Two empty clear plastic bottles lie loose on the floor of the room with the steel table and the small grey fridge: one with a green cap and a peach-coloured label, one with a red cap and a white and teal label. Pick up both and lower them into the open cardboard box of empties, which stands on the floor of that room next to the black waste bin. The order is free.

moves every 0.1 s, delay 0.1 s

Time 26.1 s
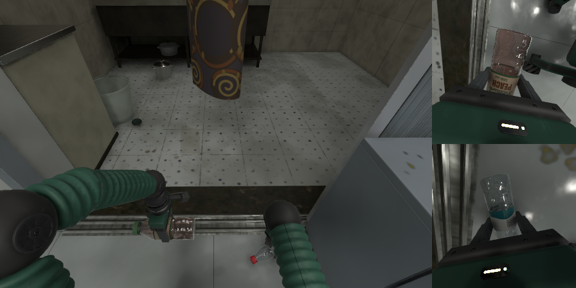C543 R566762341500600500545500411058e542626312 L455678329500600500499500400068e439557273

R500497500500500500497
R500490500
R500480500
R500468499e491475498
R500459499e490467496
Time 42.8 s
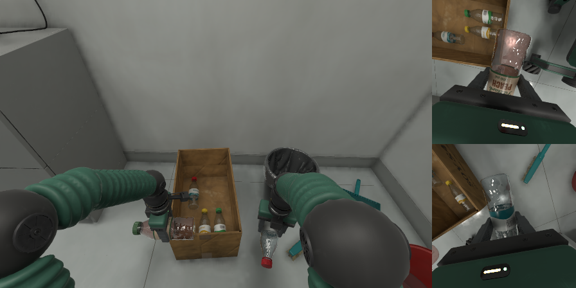C543 R546678327500600500596500474057e534557272 L455678329500600500499500400068e439557275

B530500504
B527500504
B524500504
B520501503
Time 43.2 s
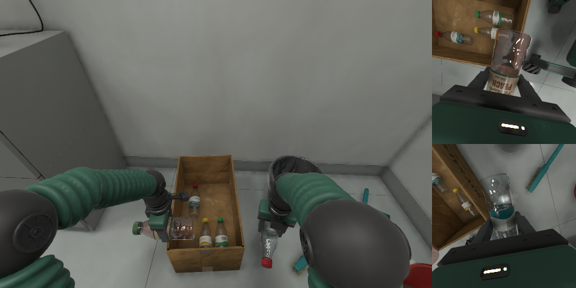C543 R546678327500600500596500474057e534557270 L455678329500600500499500400068e439557273

B517501503
B513500502
B510499501
B507500501
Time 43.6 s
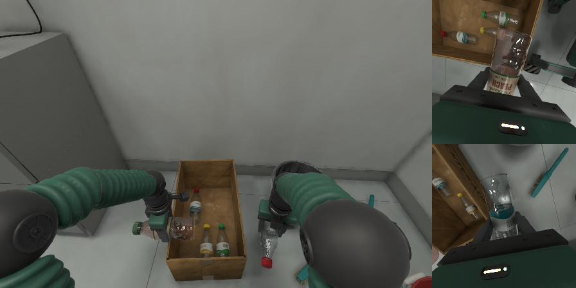C543 R546678327500600500596500474057e534557270 L455678329500600500499500400068e439557273

hold
hold
hold
hold
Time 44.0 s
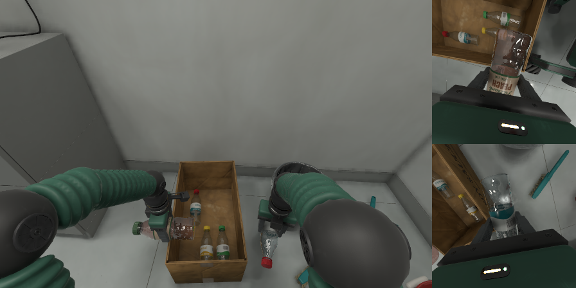C543 R546678327500600500596500474057e534557270 L455678329500600500499500400068e439557273

R501498501500505500500 L512499505498500500500
R503498502500510500500 L526500511495499500500
R504499503500514500500 L539502517492499500500
R505499503500517500500 L546502520490499500500
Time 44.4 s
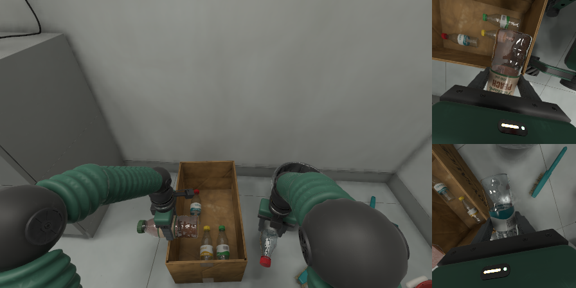C543 R547678328500600500593500464057e533557271 L462678332500600495500495400068e441562281

R505498503500518500500 L550502522490499500500
R505498503500518500500 L550504521490499500500
R505498503500519500500 L545514515490499500500
R505498503500519500500 L538527508492499500500
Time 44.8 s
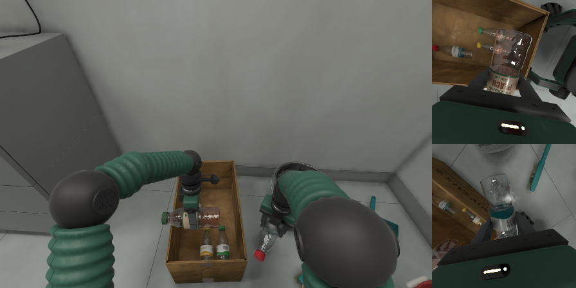C543 R549677329500600500581500441057e532558272 L483681341500598479501479402068e451578298

R505498503500518500500 L525540498495499499500
R505498504500518500500 L512548490499500499500
R505498504500519500500 L504551486
R505498503500519500500 L503552485
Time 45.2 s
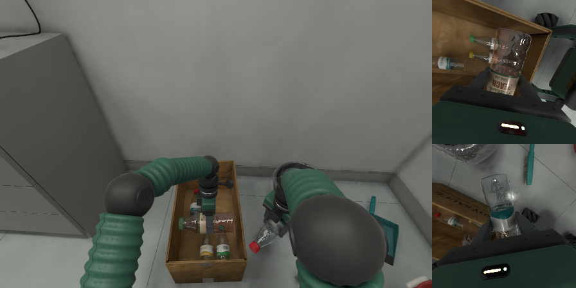C543 R551677331500600500561500421057e531559273 L492699339500596472502472404068e456590305

R505498503500518500500 L503552485
R505498504500518500500 L504551485
R505498504501518500500 L504551485
R504498503501518500500 L504550485
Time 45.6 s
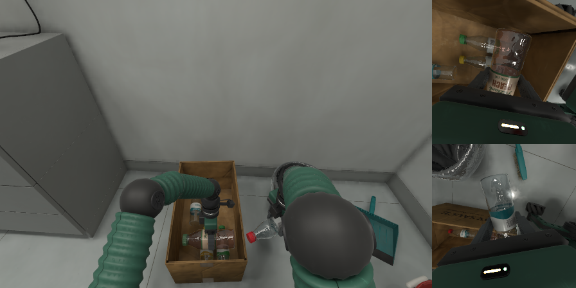C543 R553677332500600500537500407057e530561275 L494722333500596472502472404068e460602310

R505498503500519500500 L503545486
R505498503500518500500 L503537489
R504498503500515500500e501502504 L502528492
R503498502500512499500e502502503 L501519494
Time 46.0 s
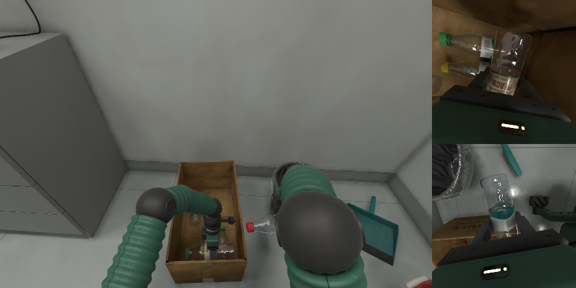C543 R555677334500600500511500401057e529562276 L495741327500596472502472404068e463613312

R502498501500507499500 L501509496
R500498500500502500500
L500499500
hold
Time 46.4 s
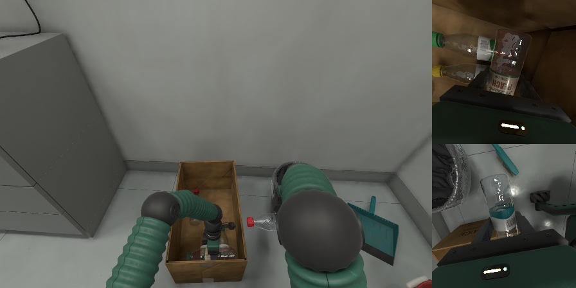C543 R555677334500600500502500400057e529562277 L495745326501596473502473404068e464615312

L500499500500500500518
hold
hold
L500498500
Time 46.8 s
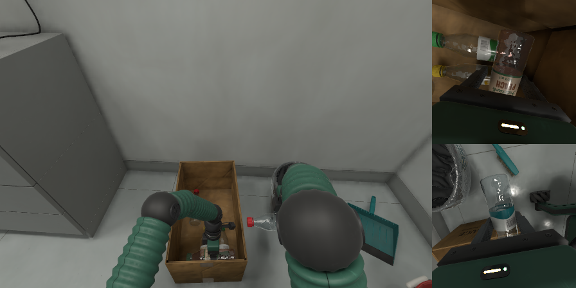C543 R555677334500600500502500400057e529562277 L495745326500596473502473404086e464615312

L500497501
L500490503
L500480505
L500469508
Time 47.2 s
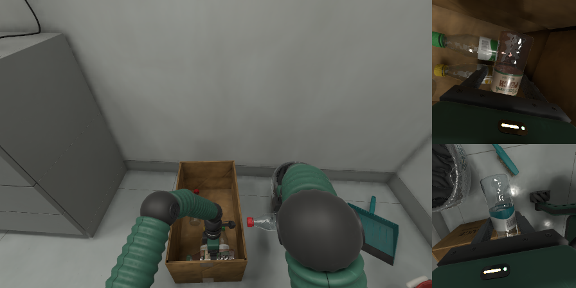C543 R555677334500600500502500400057e529562277 L495741327501596473502473404086e463612312

L499460510
L499453513
L500449514
L500447515
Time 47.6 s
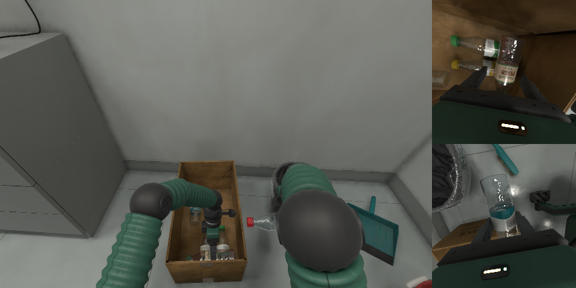C543 R555677334500600500502500400057e529562277 L495722332501596473502473404086e460600309

L500446515
L500446514
R498499500 L499446514
R488499502 L499446515
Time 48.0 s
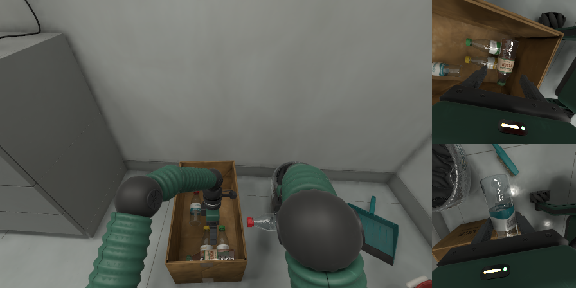C543 R555677334500600500502500400057e529562277 L495700339501596473502473404086e458589305

R476500505e496500500 L498447514
R464500508e496501500 L488451511
R456501510e497502501 L475457507
R452501511e497503503 L461472500
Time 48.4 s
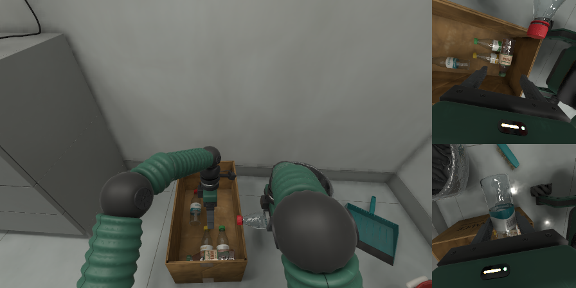C543 R544677337500600500502500400057e528562276 L492681343501596473502473404086e456583302

R452501512e498504505 L451487493
R451501511e498506507 L447495490
R451501511e495508508 L446498489
R452501511e494510510 L446499488
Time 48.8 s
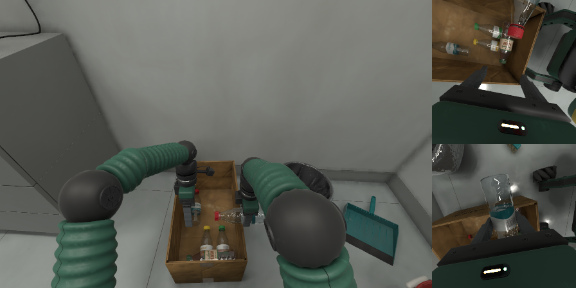C543 R521679343501600500502500400057e526565279 L468676340501596473502473404086e443573294

R452502511e495512512 L446499488
R452501511e493513513 L447498489
R454501511e492515514 L449498489
R461501509e493515513 L456498490
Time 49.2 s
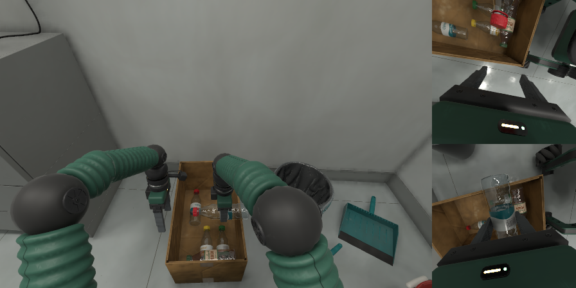C543 R500680347501600500502500400057e522571285 L446676335501596473502473404086e433569288

R470501507e495513510 L466499492
R483499504501500501500e498507506 L481498496
hold
R500498500
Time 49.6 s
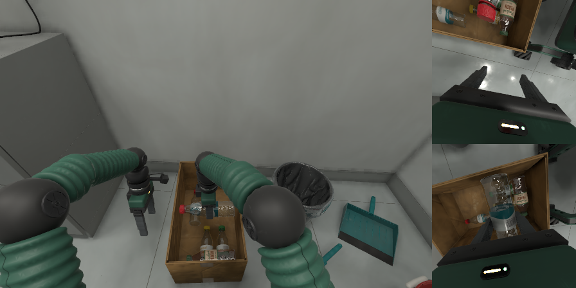C543 R492681349501600500502500400057e521574287 L437676333501596473502473404086e430569286

hold
R500501499
R500511499
R500524499
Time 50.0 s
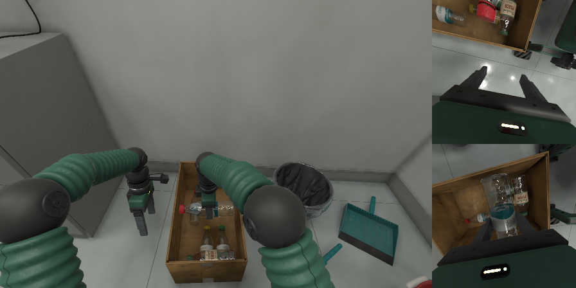C543 R492681349500600500502500400057e521574287 L437676333501596473502473404086e430569286

R501538499500501501500
R503547499
R504550499
R504550500
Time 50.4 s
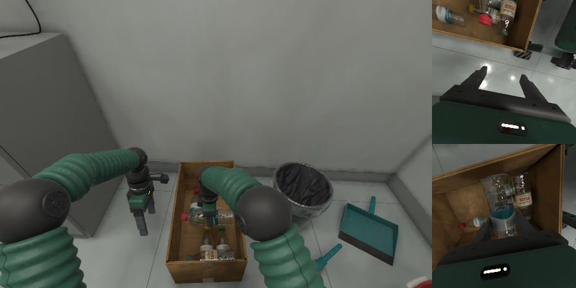C543 R493702349500600500501500400057e518584294 L437676333501596473502473404086e430569286

R504550500
R505550500
R505550500
R504549500
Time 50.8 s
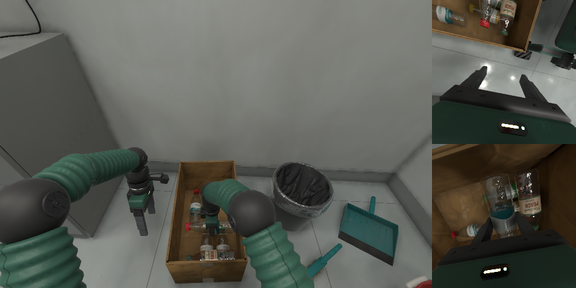C543 R494724349500600500501500400057e516598300 L437676333501596473502473404086e430569286

R503544499
R502536497
R502527494
R501520492
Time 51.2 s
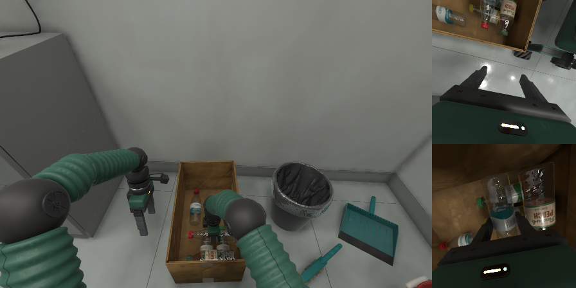C543 R496741348499600500501500400057e515611303 L437676333501596473502473404086e430568286

R501513491e501508502
R501508491e504503502
R500505492
R500503493
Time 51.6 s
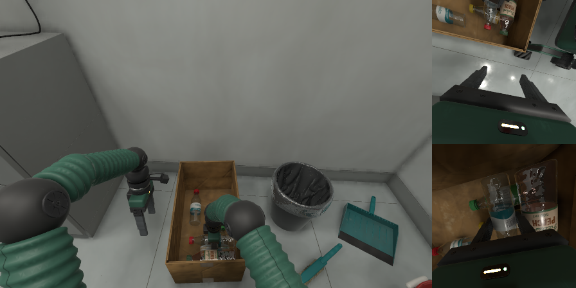C543 R496746344499600500501500400057e515613304 L437676333501596473502473404086e430568286

hold
hold
hold
R500498499500500500519
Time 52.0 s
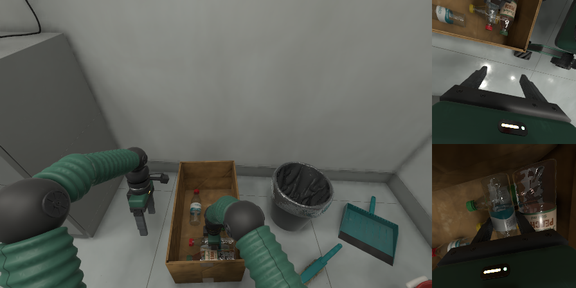C543 R496746343499600500501500400057e515613304 L437676333501596473502473404086e430568286

hold
hold
hold
hold
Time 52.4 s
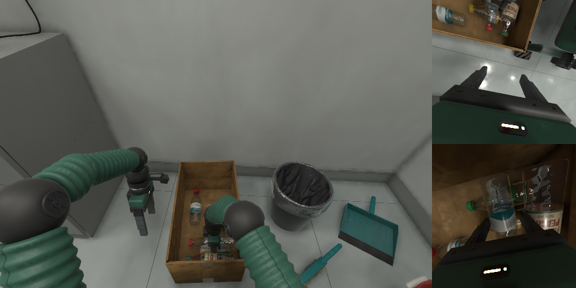C543 R496746343499600500501500400076e515612304 L437676333501596473502473404086e430569286

R500493500
R500485500
R500474500
R501465500
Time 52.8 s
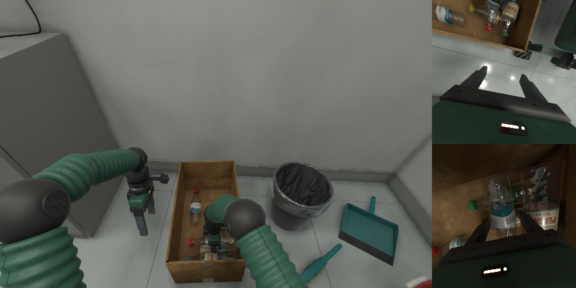C543 R496742343499600500501500400076e515610303 L437676333501596473502473404086e430569286

R501457500
R500451500
R500448499
R500448500
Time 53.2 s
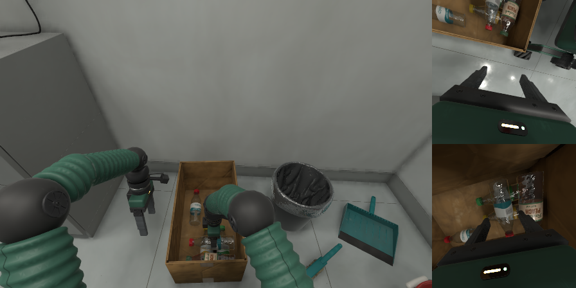C543 R496724343499600501501501400076e517596300 L437676333501596472502472404086e430569286

R500448500
R500448500
R500448500
R500448499e511475485
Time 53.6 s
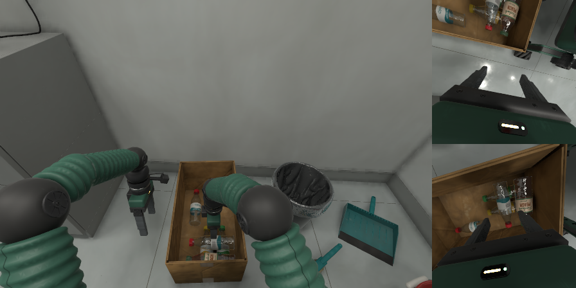C543 R496699343499600501501501400076e520578290 L437676333501596472502472404086e430569286

R500449495
R500451490
R500461477
R500474463
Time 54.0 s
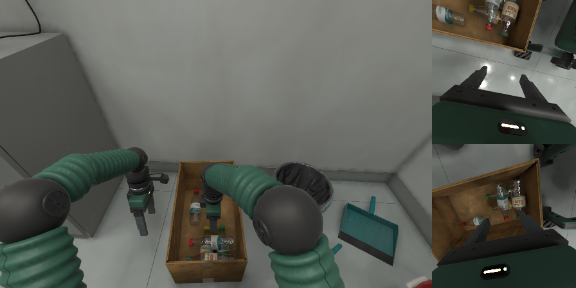C543 R496680338499600501501501400076e525566280 L437676333501596472502472404086e430569286

R500486459e511480476
R500494463e510486483
R500499475
hold
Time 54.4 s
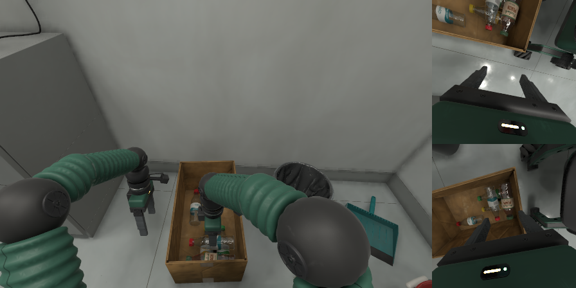C543 R496676324499600501501501400076e528559271 L437676334501596473502473404086e430569287

hold
hold
hold
hold
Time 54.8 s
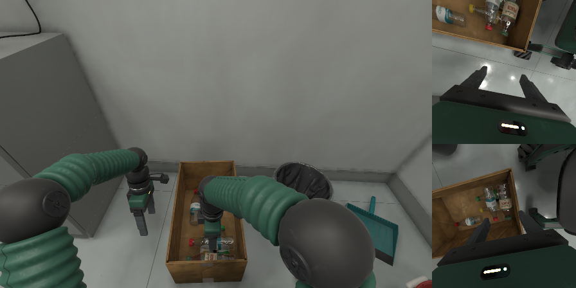C543 R495677323499600500501500400076e528559271 L437676334501596473502473404086e430569286

hold
R501498499
hold
hold
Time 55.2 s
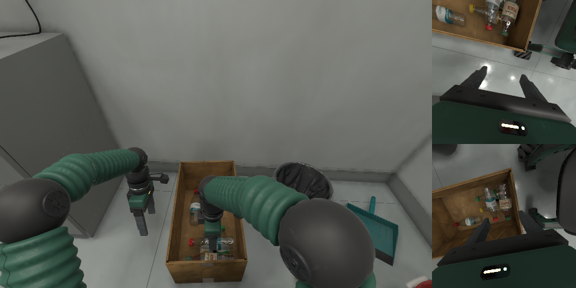C543 R496676323499600500501500400076e528559271 L437676334501596473502473404086e430569286

hold
R500499500
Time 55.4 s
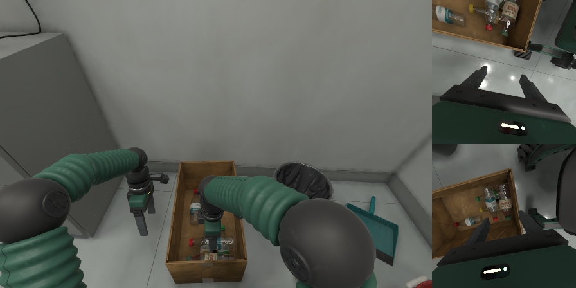C543 R496676323499600500501500400076e528559271 L437676334501596473502473404086e430569286

done
